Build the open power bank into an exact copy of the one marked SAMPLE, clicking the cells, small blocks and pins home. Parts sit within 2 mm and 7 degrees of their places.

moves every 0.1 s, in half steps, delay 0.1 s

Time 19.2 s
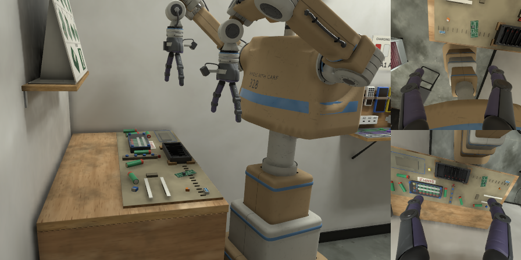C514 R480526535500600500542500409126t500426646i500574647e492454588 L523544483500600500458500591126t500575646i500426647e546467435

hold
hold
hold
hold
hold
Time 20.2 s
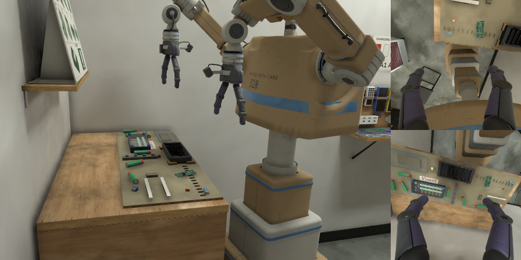C514 R475529540501600500544500410109t500437646i500562647e493454591 L526544475500600500458500591126t500575646i500426647e550464430

R464524550499496502500t500506500i500489500e503504530 L542496417e569472438
R464526550501496502500t500505500i500489500e496512528 L543496415e564490434
R466528550501496502500t500506500i500489500e490518526 L543498413e560506433
R464528550500496500500t500507500i500489496e488522526 L543498415e562512435
R463530552500494500500t500508499i500489491e489522524 L542498417e568506448
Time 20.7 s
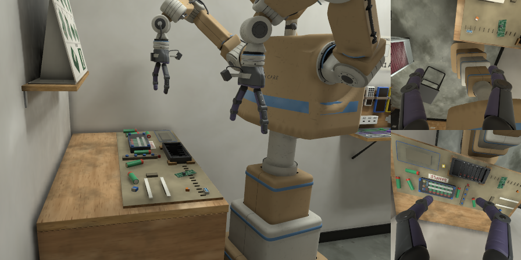C514 R465537554500600500547499412084t500446646i500547647e493456600 L537544453500600501458499591126t500575646i500426647e568459412

R465530552501494502500t500508499i500488485e487526523 L537498428e564498463
R466530550501496502500t500508497i500489487e485528521 L529498446e549500475
R466532550501496502500t500508494i500489492 L520498462
R466532548501496502500t500508491i500489497 L511498476
R464534548500496500500t500512487i500489499 L508498488
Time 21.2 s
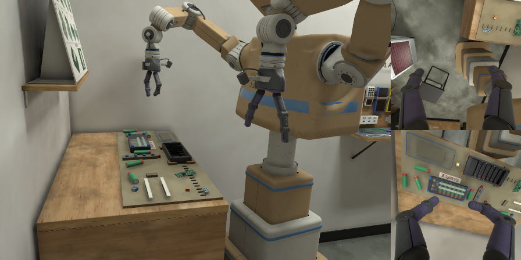C514 R456545566500600500551500414056t500458643i500530632e490463607 L544544438500600501458499591126t500575646i500426647e584460402

R467534546500496500500t500510490i500494500
R466534548501496502500t500508494i500495500
R466534548501496502500t500506498e486534512
R469536547499496502500t500505499
R469538547499496502500t500505500
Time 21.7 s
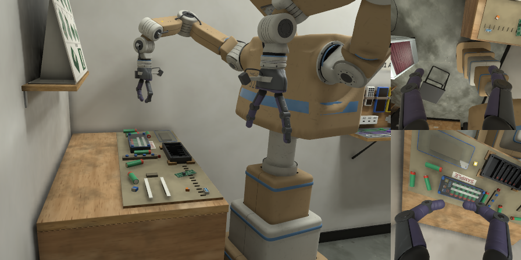C514 R445556580501600500555499416030t500473630i500520631e487471612 L544544436500600500458500591126t500575646i500426647e585461401

R469538545501494502500t500504499i500499499e484536504
R470542543t500506498i500493497e482542503 L502498499
R471542541501496502500t500501499i500498499e484538499
R471542539501496502500t500504499i500493497e484540497
R474544538499496502500t500501501i500504501e481542492
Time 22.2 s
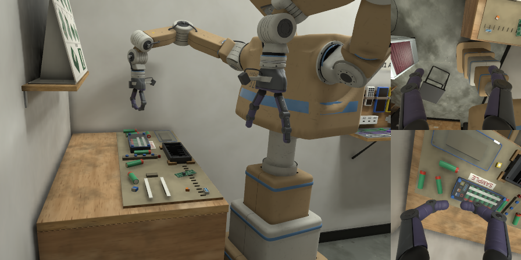C514 R436568592500600500559500419020t500479629i500515629e484480614 L544544436500600500458500591126t500575646i500426647e585461401

R474550536500496500500e482548490
R477552533501494502500t500500501i500505502e483550488
R480554530501494502500e485548487
R485556523e486546483
R489556515499496502500e489548482
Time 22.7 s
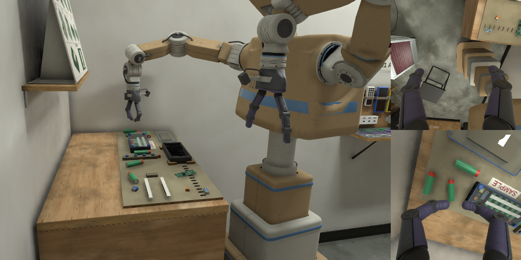C514 R429583602501600500562500422022t500480630i500519630e480493612 L544544436500600500458500591126t500575646i500426647e585461401

R498544508
R501530502
R502516501 L504498499
R502508499
R504502499
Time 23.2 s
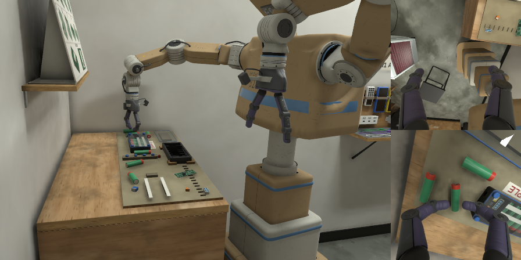C514 R428593603500600500563500423022t500480630i500519630e478501610 L544544436500600500458500591126t500575646i500426647e585461401

R504500499
hold
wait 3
R504494499 L504498499
R507492498 L505496497
R507492498
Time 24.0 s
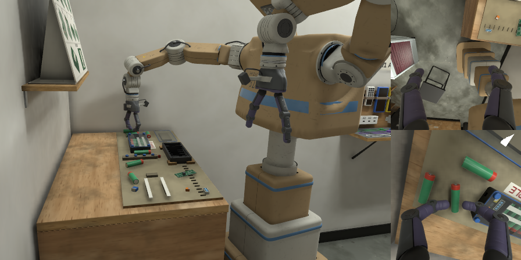C514 R428594603500600500563500423022t500480630i500519630e478501611 L544544436500600500458500591126t500575646i500426647e585461401

hold
hold
hold
R501500498
R498504499502498501500
R500512500
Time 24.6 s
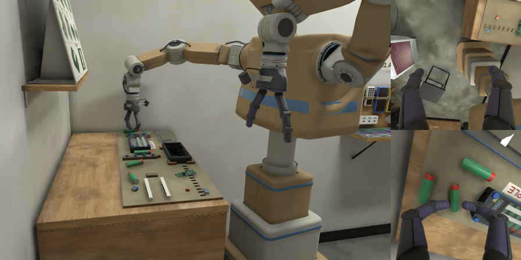C514 R428593603500600500563500423022t500480630i500519630e478501611 L545544436500600500458500591126t500575646i500426647e585461401

R502518499
R504514499
R504510499
R502504499
R502502499t500506500i500495500 L504498499
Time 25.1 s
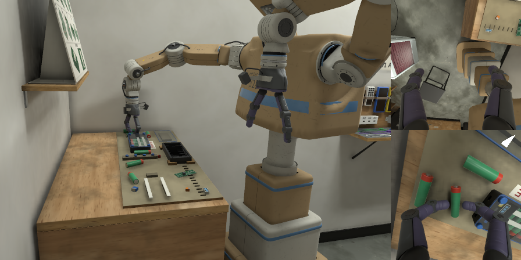C514 R428598603500600501564500423022t500480630i500519630e478504609 L545544436500600500458500591126t500575646i500426647e585461401

hold
hold
Rt500498500i500495500
Rt500499499i500498499
Rt500502498i500495497
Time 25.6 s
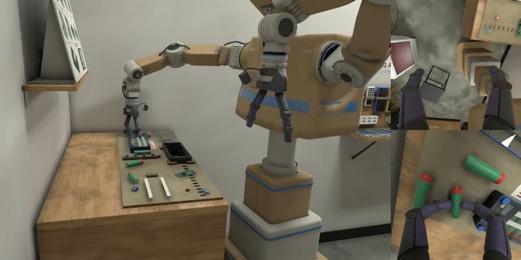C514 R428599603500600501564500423013t500485630i500515631e477504609 L545544436500600500458500591126t500575646i500426647e585461401

Rt500506497i500493495
Ri500492495
Rt500507497i500491495
R505488497500494500500
R506480495500486500500
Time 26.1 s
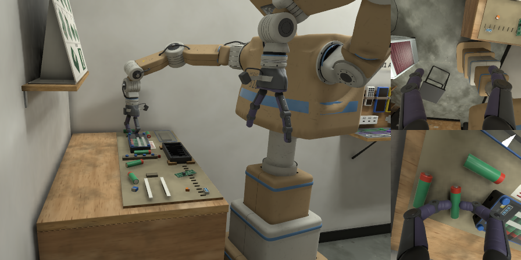C514 R428599603500600501564501423012t500484630i500513630e477504609 L545544436500600500458500591126t500575646i500426647e585461401

R511470491502474501500
R520462483506460502500
R535462469508444500500
R546466458509434499500
R553472451509430497500
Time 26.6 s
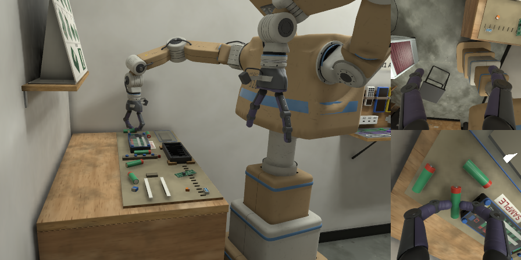C514 R432592599498600504585503447012t500485630i500513630e479498613 L545544436500600500458500591126t500575646i500426647e585461401

R553480449509426497500
R556486448510426495500
R556490448509428492500
R556492448509430492500
R556494446511430493500
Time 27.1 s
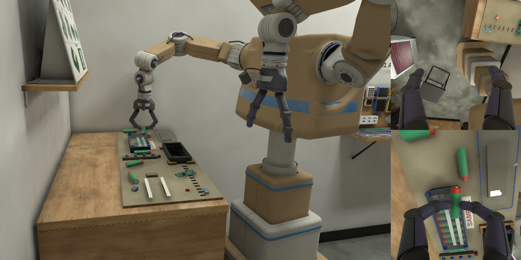C514 R445587586497599512599502513012t500485630i500513630e480492612 L545544436500600500458500591126t500575646i500426647e585461401

R556494446511428491500
R556496448512428489500
R556498448510428486500
R556498446510430486500
R556496446512430487500
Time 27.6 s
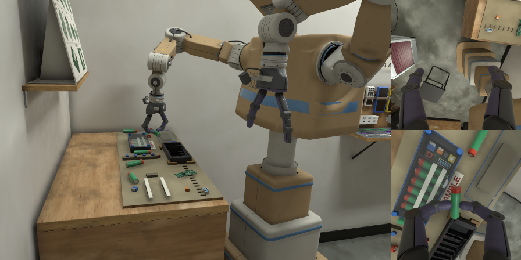C514 R460587572495598519569490572012t500485630i500513630e477489601 L545544436500600500458500591126t500575646i500426647e585461401

R555498450513430485500
R556498448512428483500e498490418
R553498449512432483500
R549498456511440485500
R541502462510450488500
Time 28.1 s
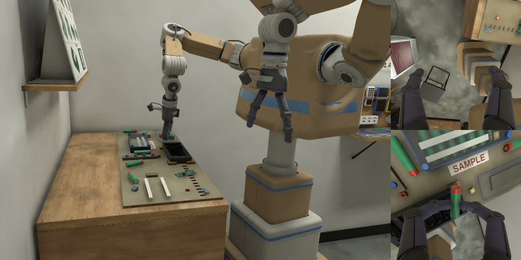C514 R474587558493596527508474596012t500485630i500513630e475486580 L545544435500600500458500591126t500575646i500426647e585461401

R529506473507464490500
R519508485505476491500
R510510495501486496500
R502510499
R502508501
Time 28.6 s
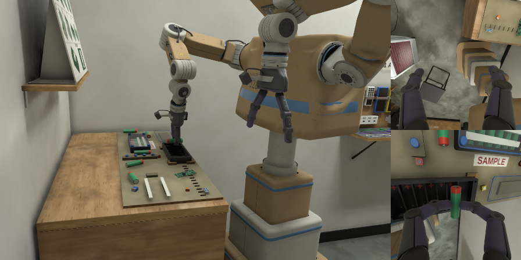C514 R481589551492595530475469592012t500485630i500513630e476488569 L545544435500600500458500591126t500575646i500426647e585461401

R501506502
R501502502
hold
hold
Rt500507496i500491496
R501498502
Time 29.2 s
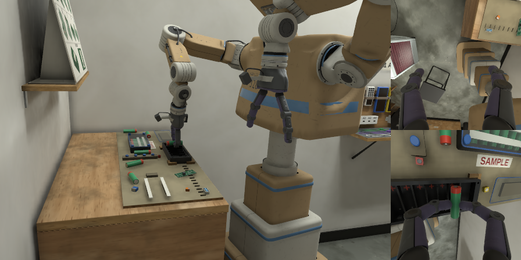C514 R481591551491595530475469592012t500485630i500513630e476490568 L545544435500600500458500591126t500575646i500426647e585461401

R501500504
hold
hold
hold
R499502502498498508500
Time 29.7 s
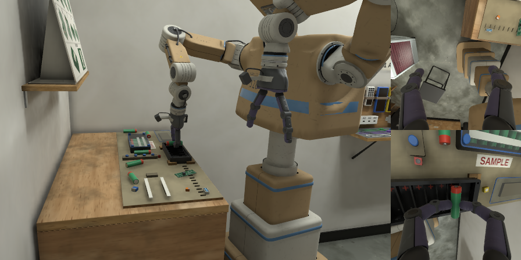C514 R481591551491595530475469592012t500485630i500514631e476490569 L545544435500600500458500591126t500575646i500426647e585461401

R499508502495498517500
R501508502496498513500
R505506504
R503506503501500496500
R502506501503500490500
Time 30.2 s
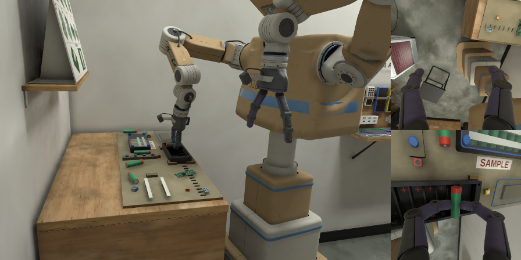C514 R481593552484595528476469592012t500485630i500514631e476491567 L545544435500600500458500591126t500575646i500426647e585461401

R500506500503500490500
R500506500502500492500t500505497i500492496
Rt500502499i500497499
Rt500499500i500501500
Rt500498500i500502500
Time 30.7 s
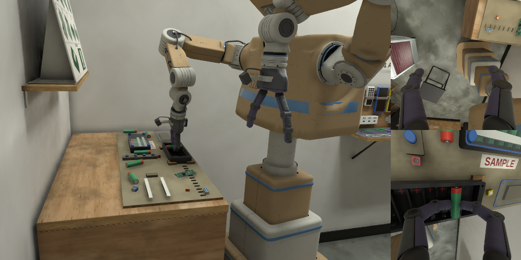C514 R480595551490595530474468591012t500485630i500514631e476493567 L545544435500600500458500591126t500575646i500426647e585461401

R501498502
Rt500499500
R501496502
R501488504
R500480508498500499500
R497482516487500494500
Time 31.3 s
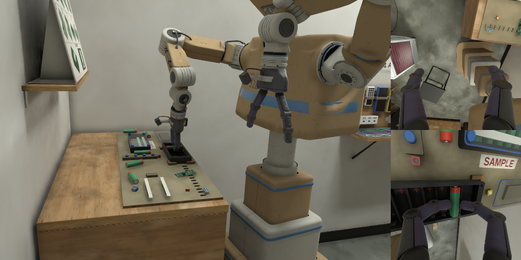C514 R480594552490595530474469591016t500483630i500516631e475492568 L545544435500600500458500591126t500575646i500426647e585461401

R495492522478500489500
R497504518481502492500
R500516508
R502520501
R502520501
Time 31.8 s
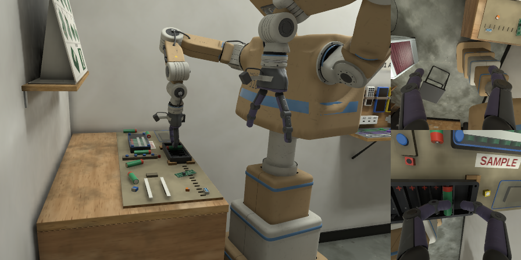C514 R479594555495598518474481595015t500484629i500516631e474491582 L545544436500600500458500591126t500575646i500426647e585461401

hold
Rt500497504
R500506506t500496505
Rt500496506
R500504506t500495506
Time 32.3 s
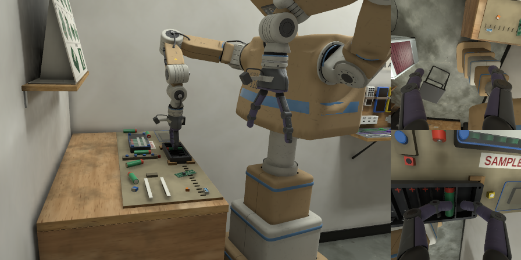C514 R480596554495598518474482595013t500486627i500516631e474493581 L545544435500600500458500591126t500575646i500426647e585461401

R500494506t500494507
R500484508502502501500t500490507i500503500
R493472517499516504500t500491505
R482464530494532505500t500493502i500503500
R467472553492548506500t500501497e510480576
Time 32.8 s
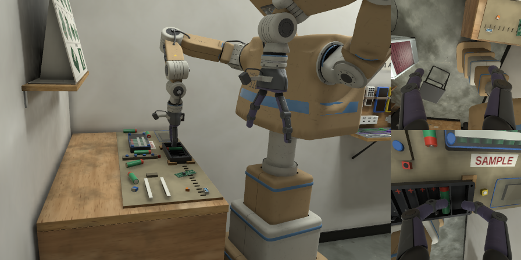C514 R478592557495598517482482597024t500477634i500518631e474491584 L545544435500600500458500591126t500575646i500426647e585461401

R455484572491560508500t500504496
R451492579491568508500
R448496580489570507500
R449498578490566505500
R448498580492566506500e530526578
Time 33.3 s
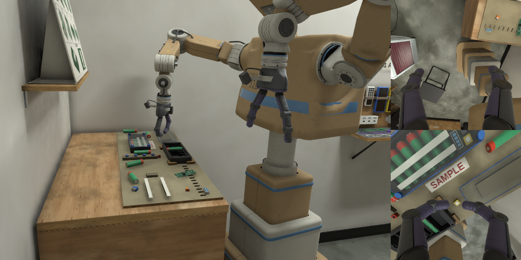C514 R467589574497599511534491594022t500480630i500519631e479490609 L545544436500600500458500591126t500575646i500426647e585461401

R448496580493568504500
R451496579493568502500
R452498575493564502500
R456500570493560502500
R463502558496552501500
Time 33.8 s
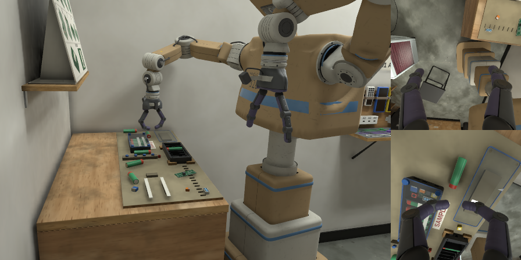C514 R451589597500600502586499551022t500480630i500519631e487495626 L545544436500600500458500591126t500575646i500426647e585461401

R473506540498536501500
R485512523499524502500
R495514511499514502500
R501512502
R502508499
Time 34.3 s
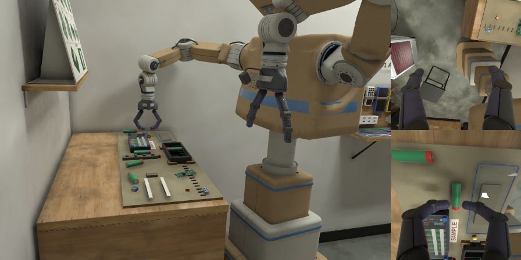C514 R446592605500600500596500527022t500480630i500519631e488498628 L545544436500600500458500591126t500575646i500426647e585461401

R502504499502500501500
hold
hold
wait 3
R503494497
hold
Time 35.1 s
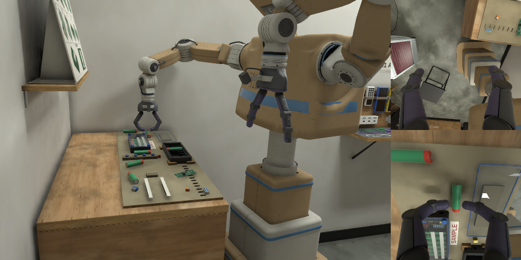C514 R446594605500600500596500527022t500480630i500519631e488499627 L545544436500600500458500591126t500575646i500426647e585461401

R503496497
hold
hold
R504502501
R505510504500498500500
R505514504
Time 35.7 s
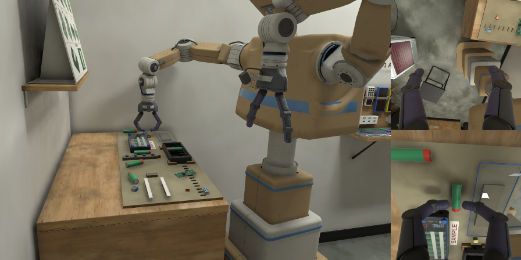C514 R446594605500600500596500527022t500480630i500519631e488499627 L545544436500600500458500591126t500575646i500426647e585461401

R504516501
R502512499
R502506499t500504500i500495500
hold
Rt500504500i500495500
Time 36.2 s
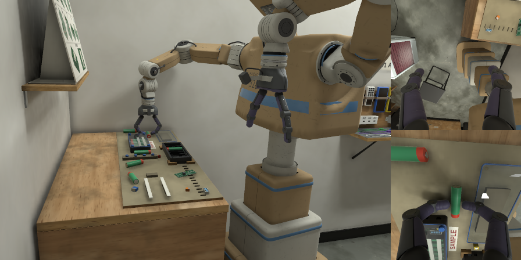C514 R446598605500600500596500528019t500482630i500517631e487501627 L545544436500600500458500591126t500575646i500426647e585461401

Rt500503500i500495500
Rt500503500i500495500
Rt500499499i500499499
Rt500501498i500496497
Rt500504497i500492495
R502496499t500506497i500490495
